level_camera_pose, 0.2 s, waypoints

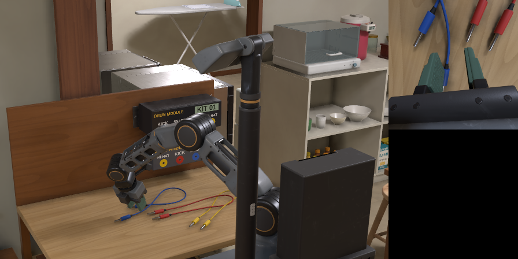R -197 934 1924, 25 88 40, 86 0 -52, 34. Base. Camera 987, 0 33 95, 100 0 0
R451733731525588540586500448034 B500500500

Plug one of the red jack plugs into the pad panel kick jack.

R455731732509590544598500480034
